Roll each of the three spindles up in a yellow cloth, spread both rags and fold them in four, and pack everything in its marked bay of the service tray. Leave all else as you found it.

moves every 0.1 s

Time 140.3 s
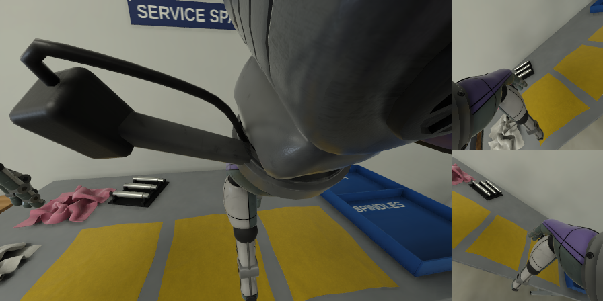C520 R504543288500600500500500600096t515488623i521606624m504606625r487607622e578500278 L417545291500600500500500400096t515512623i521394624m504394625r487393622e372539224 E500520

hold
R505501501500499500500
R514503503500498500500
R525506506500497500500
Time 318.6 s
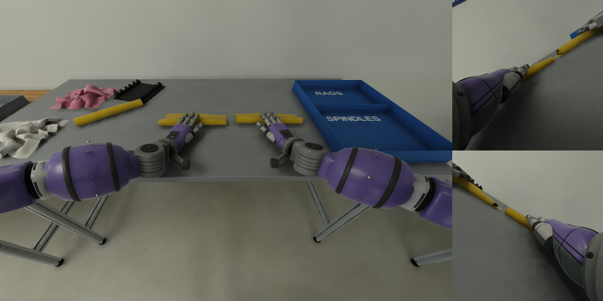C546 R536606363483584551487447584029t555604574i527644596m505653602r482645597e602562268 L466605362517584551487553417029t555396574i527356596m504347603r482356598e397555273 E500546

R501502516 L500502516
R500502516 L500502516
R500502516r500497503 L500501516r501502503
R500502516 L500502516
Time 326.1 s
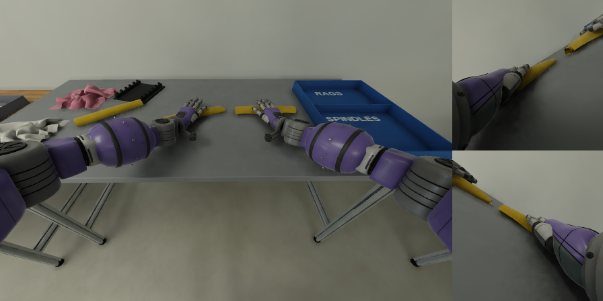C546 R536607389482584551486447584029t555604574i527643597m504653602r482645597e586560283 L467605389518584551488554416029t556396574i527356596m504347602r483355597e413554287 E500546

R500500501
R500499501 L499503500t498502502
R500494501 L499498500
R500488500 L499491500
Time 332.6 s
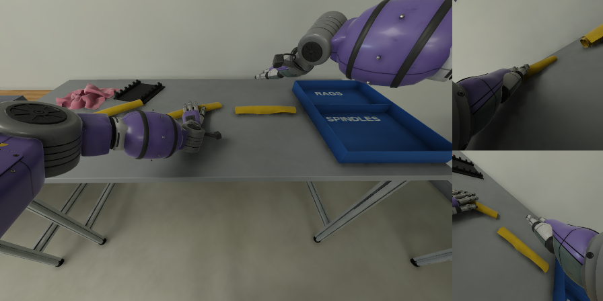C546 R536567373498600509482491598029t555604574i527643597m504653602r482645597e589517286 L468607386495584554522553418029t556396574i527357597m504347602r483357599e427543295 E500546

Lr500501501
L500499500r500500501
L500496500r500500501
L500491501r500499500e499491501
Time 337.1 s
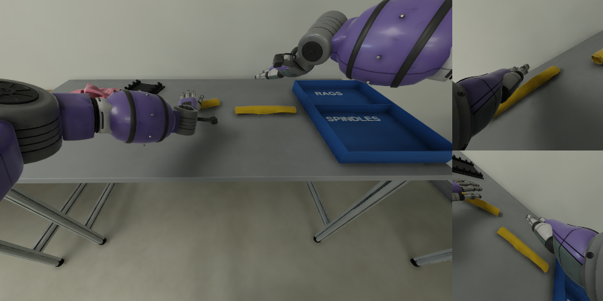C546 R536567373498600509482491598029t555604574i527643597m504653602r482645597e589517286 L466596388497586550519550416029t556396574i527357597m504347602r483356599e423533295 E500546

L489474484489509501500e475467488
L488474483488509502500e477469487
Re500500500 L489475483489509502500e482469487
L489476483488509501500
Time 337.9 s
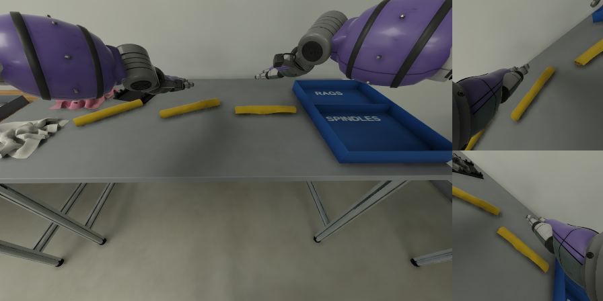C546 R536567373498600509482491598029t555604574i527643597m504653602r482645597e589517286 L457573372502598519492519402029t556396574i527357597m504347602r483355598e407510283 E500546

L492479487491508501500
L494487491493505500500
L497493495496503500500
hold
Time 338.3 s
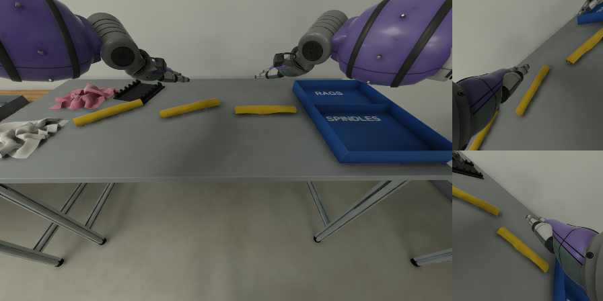C546 R536566373498600509482491598029t555604574i527643597m504653602r482645597e589517286 L454567368502600509483510402029t556396574i527357597m504347602r483355598e404507280 E500546

hold
hold
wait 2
L499500501
hold
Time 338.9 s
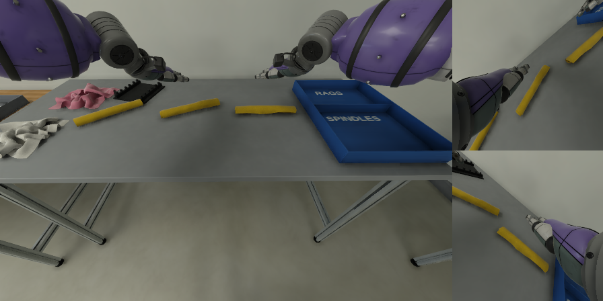C546 R536566373498600509482491598029t555604574i527643597m504653602r482645597e589517286 L454566367502600509483509402029t556396574i527357597m504347602r483355598e404507280 E500546

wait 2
Lt503502501i500501502
Lt518519511i498509510m500506506r500502502
Lt521548530i496518517m500517515r501511510
Lt500575543i495532523m500534520r503523518
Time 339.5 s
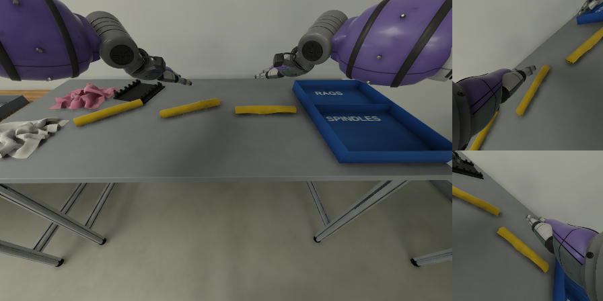C546 R536566373498600509482491598029t555604574i527643597m504653602r482645597e589517286 L454566368502600509483509402035t566406581i526362603m504350606r483356599e404507280 E500546

Lt457590539i496525516m499535516r504527519
Lt441572521i498519510m499526509r503519511
Lt458540505m500515503r502516507
Lt481519497r501510503
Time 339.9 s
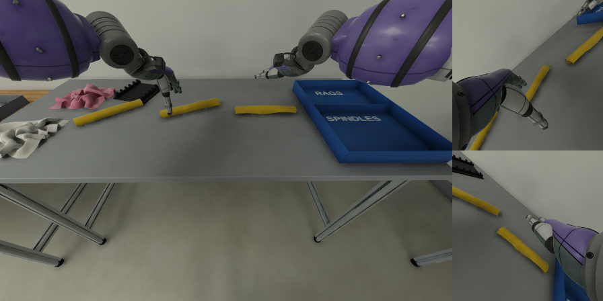C546 R536566373498600509482491598029t555604574i527643597m504653602r482645597e589517286 L454566368502600509483509402096t529501626i521391623m504389625r487384619e404507280 E500546

Lt492507498
Rt503498501i500499502
Rt519481511i498491510m500494506r500498503
Rt522452530i496481518m500480516r502489511
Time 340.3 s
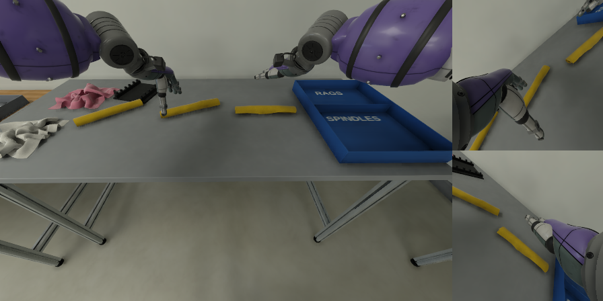C546 R536566373498600509482491598030t557603575i527643598m504653602r482645597e589517286 L454566368502600509483509402096t516512623i521394624m504394626r488393621e404507280 E500546

Rt500424544i495472521m500467519r503479517
Rt456410540i496474517m500465516r504475517
Rt441429521i498481510m500476508r503480511
Rt458459504m500486503r502482508
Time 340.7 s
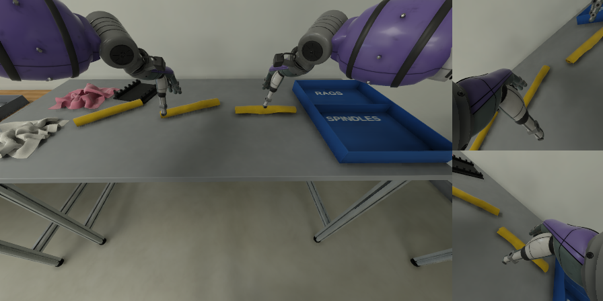C546 R536566373498600509482491598083t550516625i521612621m504616624r486621616e589517286 L454566368502600509483509402096t516512623i521394624m504394626r488393621e404507280 E500546

Rt483481497
Rt493493498
Rt494497499
B500502500
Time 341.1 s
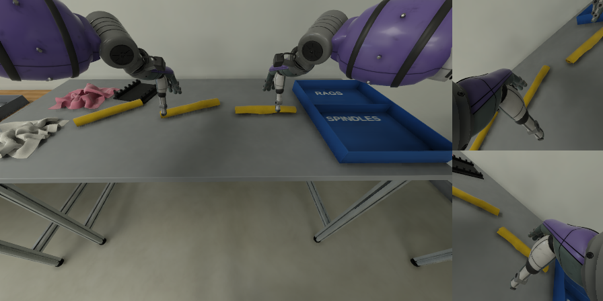C546 R536566373498600509482491598096t517488623i521606624m504607625r487607622e589517286 L454566368502600509483509402096t516512623i521394624m504394626r488393621e404507280 E500546

B501505500
B501508500
L499501500 B501510500
B501512500
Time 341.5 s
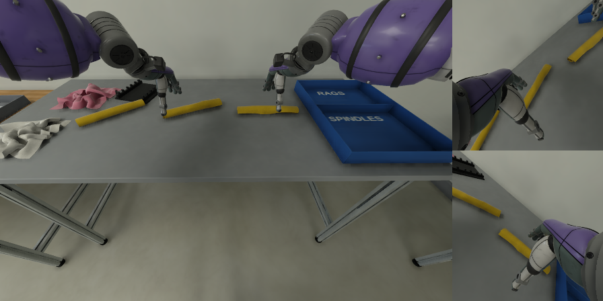C546 R536566373498600509482491598096t515488623i521606624m504607625r487607622e589517286 L454566367502600509483509402096t516512623i521394624m504394626r488393621e404507280 E500546

B502514500
B502517500
B503520500
B503522500
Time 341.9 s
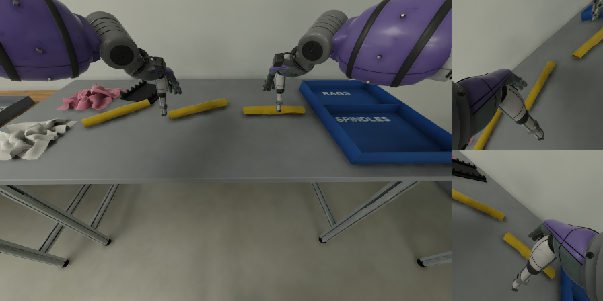C546 R536566373498600509482491598096t515488623i521606624m504607625r487607622e589517286 L454566367502600509483509402096t516512623i521394624m504394626r488393621e404507280 E500546

B503523500
B503525500
B503528500
B503529500
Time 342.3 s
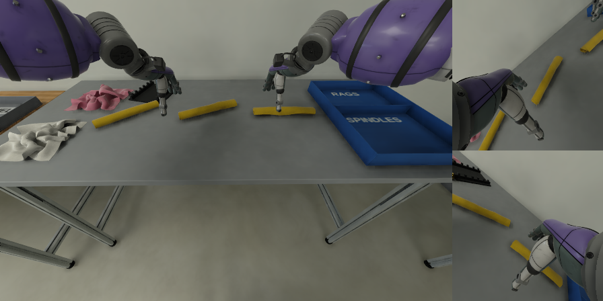C546 R536566373498600509482491598096t515488623i521606624m504607625r487607622e589517286 L454566367502600509483509402096t516512623i521394624m504394626r488393621e404507280 E500546

B504531501
B504533501
B504534500
B504535500
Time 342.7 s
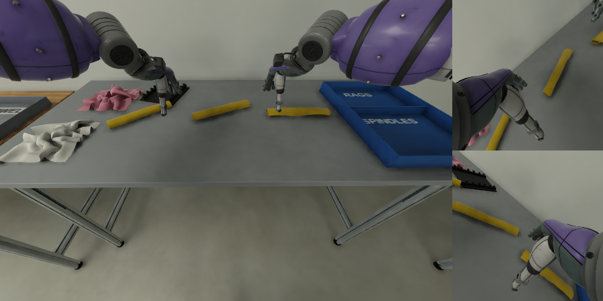C546 R536566373498600509482491598096t515488623i521606624m504607625r487607622e587517286 L454566367502600509483509402096t516512623i521394624m504394626r488393621e402507280 E500546

B505537500
B505538500
B505538500
B505540500
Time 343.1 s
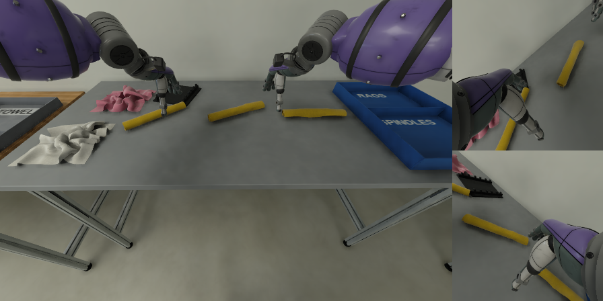C546 R536566373498600509482491598096t515488623i521606624m504607625r487607622e587517286 L454566367502600509483509402096t516512623i521394624m504394626r488393621e402507280 E500546

B505540500
B505541500
B505541500
B505542500
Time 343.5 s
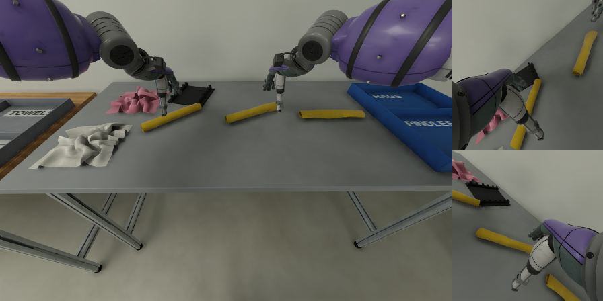C546 R536566373498600509482491598096t515488623i521606624m504607625r487607622e589517286 L454566367502600509483509402096t516512623i521394624m504394626r488393621e404507280 E500546

B505541501
B505542501
B505541500
B505541500
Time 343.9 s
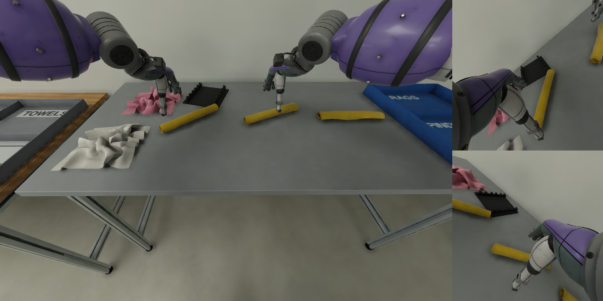C546 R536566373498600509482491598096t515488623i521606624m504607625r487607622e587517286 L454566367502600509483509402096t516512623i521394624m504394626r488393621e402507280 E500546

B504540500
R501500500 B504540500
B505538500
B505537500
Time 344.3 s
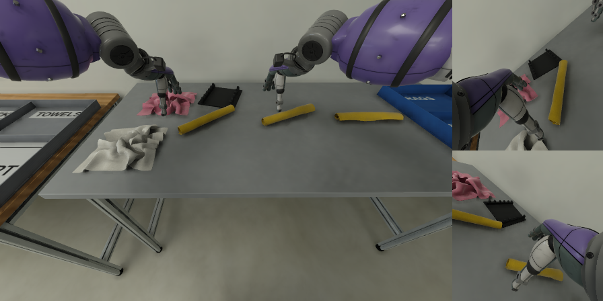C546 R536566373498600509482491598096t515488623i521606624m504607625r487607622e587517287 L454566367502600509483509402096t516512623i521394624m504394626r488393621e402507280 E500546

B504536500
B504535500
B504534501
B504532501
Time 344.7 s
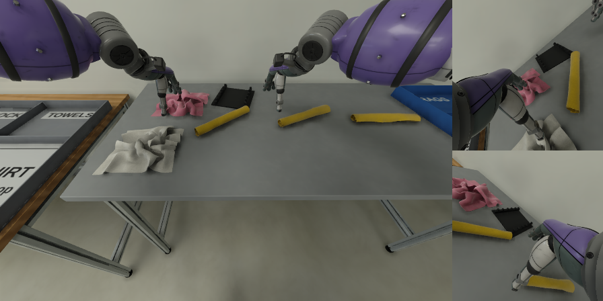C546 R536566373498600509482491598096t515488623i521606624m504607625r487607622e589517286 L454566367502600509483509402096t516512623i521394624m504394626r488393621e404507280 E500546

B504530500
B504528500
B503526500
B503524500
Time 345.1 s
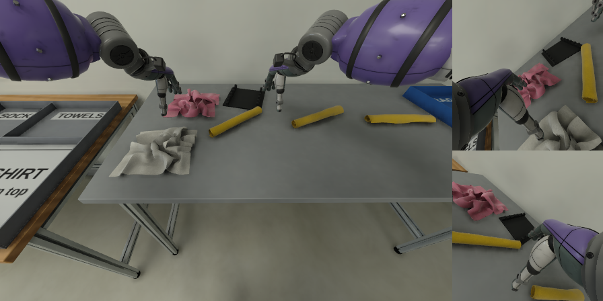C546 R536566373498600509482491598096t515488623i521606624m504607625r487607622e589517286 L454567367502600509483509402096t516512623i521394624m504394626r488393621e404507280 E500546

B503523500
B502521500
B502518500
B502515500
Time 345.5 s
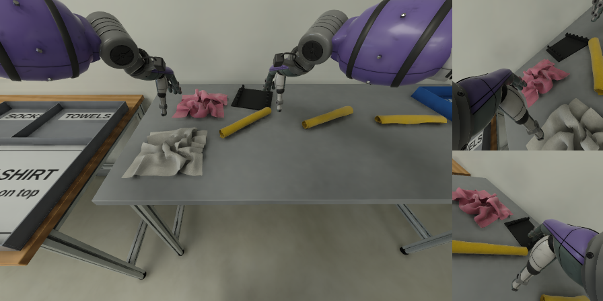C546 R536566373498600509482491598096t515488623i521606624m504607625r487607622e588517286 L454567367502600509483509402096t516512623i521394624m504394626r488393621e403507280 E500546

B502513500
B501511500
B501509500
B501506500
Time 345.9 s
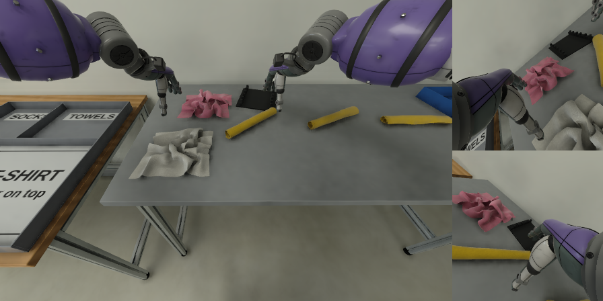C546 R536566373498600509482491598096t515488623i521606624m504607625r487607622e589517286 L454567367502600509483509402096t516512623i521394624m504394626r488393621e404507280 E500546

B500503500
hold
hold
hold
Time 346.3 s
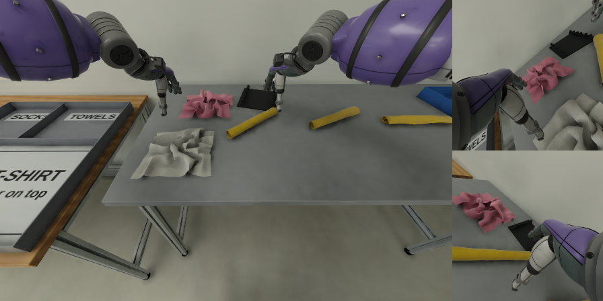C546 R536566373498600509482491598096t515488623i521606624m504607625r487607622e589517286 L454566367502600509483509402096t516512623i521394624m504394626r488393621e404507280 E500546

hold
R495501499t500502500i500498500m500498500r500498500 L498502499t499499501i500502501m500502500r500502500
R489502497t500507501i500493501m500492500r500492500 L497503497t499493502i500507502m500507500r500508500
R482504495t500512501i500488501m500488500r500488500 L495505495499500500500t500488501i500512501m500511499r500512500
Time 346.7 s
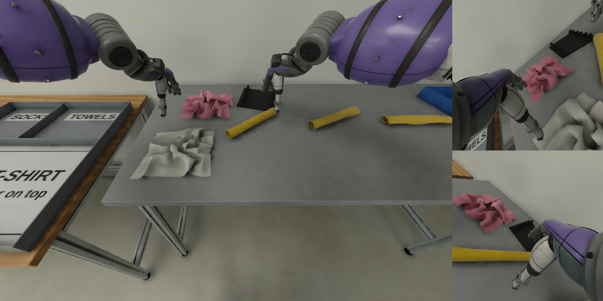C546 R534567373498600509482491598096t515491624i521603625m504604625r487604622e588517287 L453567367502600509483509402096t515511623i521396625m504396626r488396622e403507279 E500546

R478505493499499500500t500515501i500485501m500488500r500488500 L494506495499501500500t500486501i500513501m500511500r500512500
R476506493t500513500i500487500m500488500r500488500 L493507494i500510499m500512500r500512500
R476505493499500500500t500512500i500488500m500488500r500488500 L493506494499501500500t500491499i500510499m500512500r500512500
R475505493499500500500t500513500i500488500m500488500r500488500 L493506494t500489500i500511500m500512500r500512500
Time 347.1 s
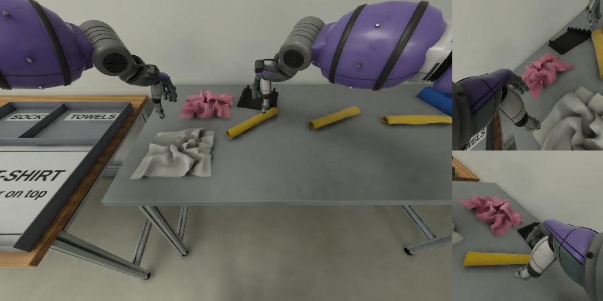C546 R525569370498600508482492598064t515507624i521586625m504588625r487588622e584517289 L451570364502600508482508402068t515496624i521412625m504412625r488412621e401509278 E500546

R475505493t500513500i500488500m500488500r500488500e486497507 L493507494t500488500i500513500m500512500r500512500
R476505493499500500500t500511500i500488500m500488500r500488500e486496506 L492507494499500501500t500488500i500512500m500512500r500512500e491509495
R476504493499499499500t500509500i500495500m500488500r500488500 L492507494t500490500i500512500m500512500r500512500e491512496
R475506493t500502500i500495500m500495500r500495500 L493507494499501500500t500491500i500505500m500505500r500505500e492508495
